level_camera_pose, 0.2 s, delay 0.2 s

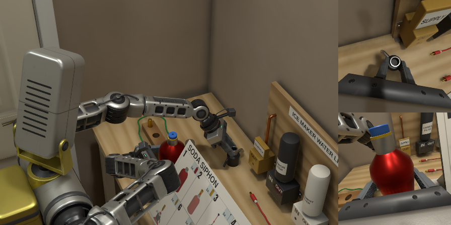R 3 1323 1358, 89 24 39, 41 0 -91, 92. L 215 1385 1462, 58 81 -9, -14 0 -99, 31. Base. Camera 1450, 0 64 77, 100 1 0
R501831590589524539541500409092 L554846615558581491486500401031 B500500500

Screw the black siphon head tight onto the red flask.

R501831590589524539540500408081 L554846616558581491486500401016
